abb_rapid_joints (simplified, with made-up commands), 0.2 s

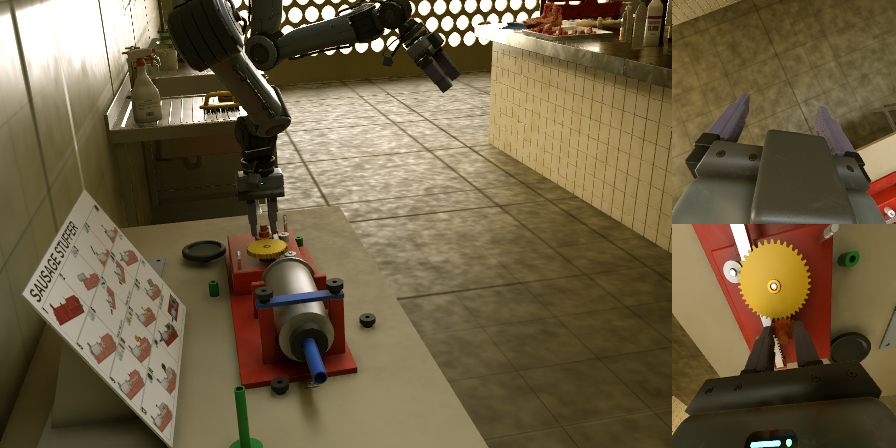R joints 43 41 -117 109 -37 -50 22, 158 -184 109, 0 0 -100, -87 -49 0, 30. L joints -15 7 0 125 -2 -70 3, 466 275 347, 64 6 -77, -3 -99 -10, 94. Torso joints 727. Base. Camera 750 -1401 643, -31 88 -37, 95 32 -4
T_ROB_R: MoveAbsJ [43.1,40.9,-116.9,108.8,-37.2,-49.7,22.3], v10, fine, tool0;
T_ROB_R: g_MoveTo 29.5;
T_ROB_L: MoveAbsJ [-15.0,6.7,0.3,124.7,-2.4,-69.9,2.5], v10, fine, tool0;
T_ROB_L: g_MoveTo 94.0;
Set_torso [726.8];
Set_base [0.0,0.0,0.0];

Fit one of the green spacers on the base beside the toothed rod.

T_ROB_R: MoveAbsJ [43.3,41.6,-114.6,112.1,-42.1,-51.5,26.9], v100, fine, tool0;
T_ROB_L: MoveAbsJ [-15.0,6.6,0.4,124.7,-2.5,-69.9,2.5], v10, fine, tool0;
Set_base [0.0,0.1,0.0];
